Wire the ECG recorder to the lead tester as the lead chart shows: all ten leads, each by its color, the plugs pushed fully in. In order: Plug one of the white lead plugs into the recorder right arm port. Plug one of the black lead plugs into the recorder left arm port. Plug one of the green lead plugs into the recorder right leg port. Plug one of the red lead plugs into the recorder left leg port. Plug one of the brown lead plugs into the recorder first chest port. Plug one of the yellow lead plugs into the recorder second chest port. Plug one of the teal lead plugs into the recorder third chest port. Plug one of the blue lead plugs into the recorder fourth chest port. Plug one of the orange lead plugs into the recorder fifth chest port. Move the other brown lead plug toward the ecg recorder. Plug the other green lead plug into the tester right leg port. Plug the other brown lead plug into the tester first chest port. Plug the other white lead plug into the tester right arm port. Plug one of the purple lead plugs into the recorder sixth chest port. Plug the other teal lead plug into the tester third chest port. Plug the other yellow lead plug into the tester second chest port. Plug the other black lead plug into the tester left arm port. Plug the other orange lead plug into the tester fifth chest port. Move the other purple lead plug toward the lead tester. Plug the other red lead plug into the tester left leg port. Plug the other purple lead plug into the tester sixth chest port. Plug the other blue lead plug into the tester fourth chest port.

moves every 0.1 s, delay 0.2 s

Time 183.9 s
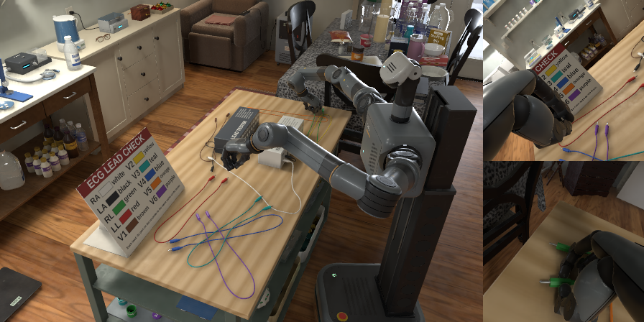C534 R599777778504595532590510458000t516534607i525555609m506544567r487540560e617698705 L496703546483598511582520446000t516458622i524447625m506449624r487448621e589673465

R491475465500492503500t503511495i499490494m500501498r500501499 L514508529501503501500
R489477457500489504500t503512494i499488493r500501499 L518512541502507502500
R486479450500486505500t504514493i499487491r500501499 L522515549502511503500
R485479444499483506500t504516492i499486490 L524516552503513504500e483508511
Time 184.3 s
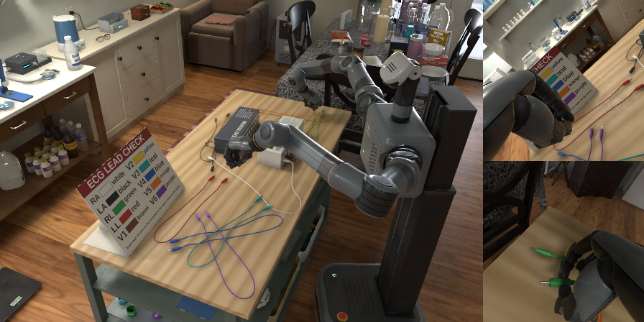C534 R596768769500595532592513464000t516534607i525554609m506544564r487541558e627682704 L498704551483598511581521445000t516458622i524447625m506449624r487448621e587673466

R484480440498482507500t504517492i499485490 L524517553504515504500e482508512
R485482439497481507500 L524518552505517503500e480511515
R484484439497479507500 L524518553505518503500e478516517
R483485439496478507500i499485489 L524518553506518504500e478517519
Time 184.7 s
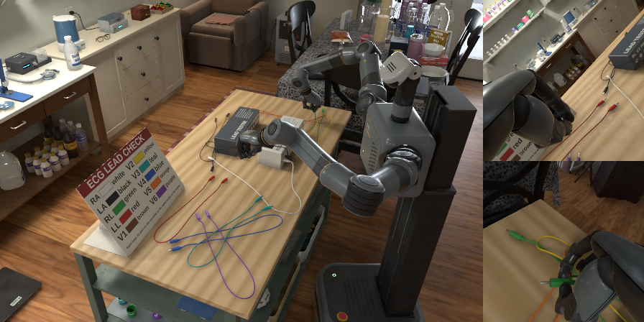C534 R589758743483594530597522488000t515535607i525554609m506545563r486543556e639666698 L508711576480596519568527431000t516458622i524447625m506449624r487448621e579676471

R483485439495478507500 L523518553506518504500
R483486439495478506500e517493490 L523519553506519503500
R483487439495478506500e514497493 L523520552506519502500
R482489439494479506500e510500496 L522521552507518502500
